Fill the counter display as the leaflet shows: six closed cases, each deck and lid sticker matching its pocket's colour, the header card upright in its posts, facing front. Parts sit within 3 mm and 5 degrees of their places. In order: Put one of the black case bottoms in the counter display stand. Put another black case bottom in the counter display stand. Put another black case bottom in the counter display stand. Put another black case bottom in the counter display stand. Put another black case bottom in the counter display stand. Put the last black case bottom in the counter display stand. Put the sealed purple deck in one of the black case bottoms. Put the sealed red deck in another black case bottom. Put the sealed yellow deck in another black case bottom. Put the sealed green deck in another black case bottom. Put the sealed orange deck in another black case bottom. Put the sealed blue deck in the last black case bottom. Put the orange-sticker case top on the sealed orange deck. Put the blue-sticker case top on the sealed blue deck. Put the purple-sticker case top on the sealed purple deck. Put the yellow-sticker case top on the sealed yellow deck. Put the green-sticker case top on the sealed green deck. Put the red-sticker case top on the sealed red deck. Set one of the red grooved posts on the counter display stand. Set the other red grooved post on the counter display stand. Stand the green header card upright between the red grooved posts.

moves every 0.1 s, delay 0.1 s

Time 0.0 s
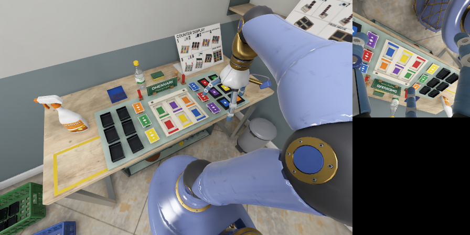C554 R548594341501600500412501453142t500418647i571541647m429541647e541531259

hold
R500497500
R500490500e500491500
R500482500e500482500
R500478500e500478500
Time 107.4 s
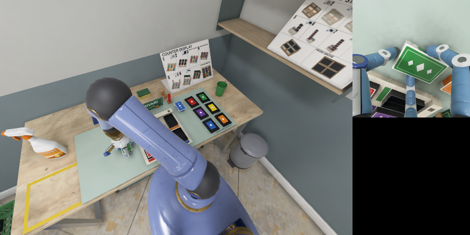C554 R429685333500600501447499585058t500465646i533517646m466517646e465555304

hold
hold
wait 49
R500498500
R500495500
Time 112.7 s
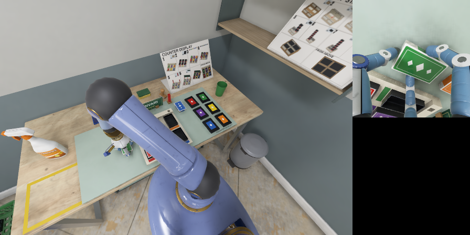C554 R429685333500600501447499585058t500465646i533517646m466517646e465554303

R502488501
R503481503
R507479507
R512482511500501500500
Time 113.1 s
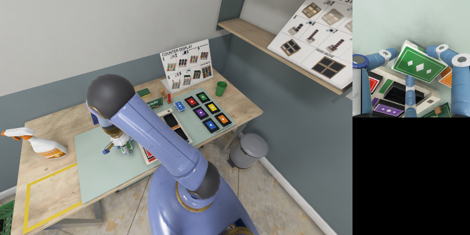C553 R432676336499600501448499585058t500465646i533517646m466517646e469550302

R519489518
R525495524500502500500
R529498528500502500500
R531500530500502500500
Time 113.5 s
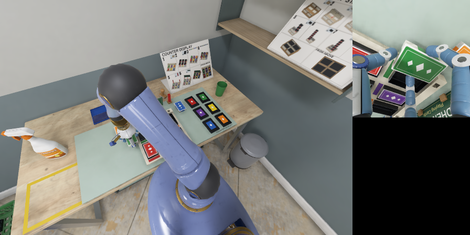C553 R443674346499600501450499586057t500465646i533517646m466517646e475547307

R528500527500502499500
R522500521500502499500
R514503513
R508506507500501500500
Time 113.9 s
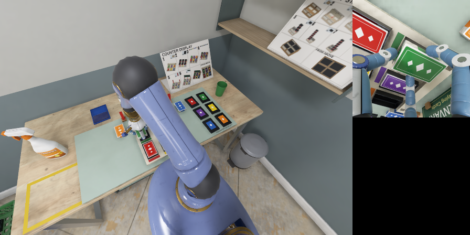C554 R452676354500600501452499588057t500465646i533517646m466517646e480548313

R503504503
hold
hold
hold
hold
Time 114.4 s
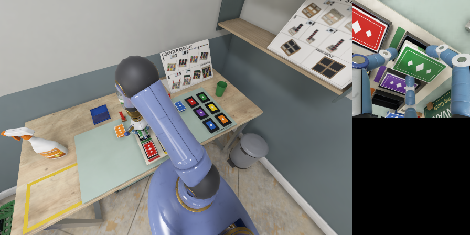C554 R452676355500600501452499588057t500465646i533517646m466517646e480548314

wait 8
R500502500502500501500
R499504499504500502500
R499505499503500501500
R500504500
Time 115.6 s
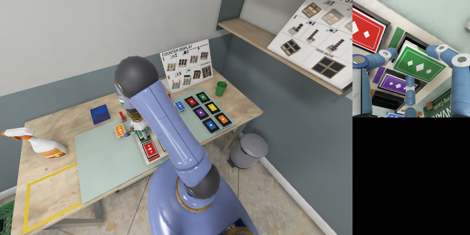C553 R452678355499600504452496588057t500465646i533517646m466517646e479549314

R500503500
R500502500
R500501500t500498500i496500499m504500499
Rt500492501i502504500m499503500
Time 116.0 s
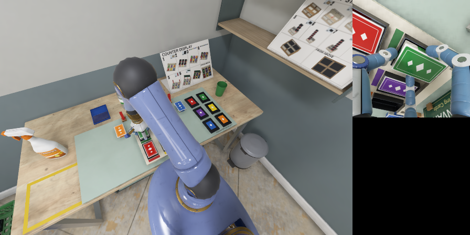C553 R452679355499600504452495588057t500465646i533516646m466517646e478549314

Rt500489501i506506500m495506500
Ri507507501m495506501
hold
Ri502502500m498501500
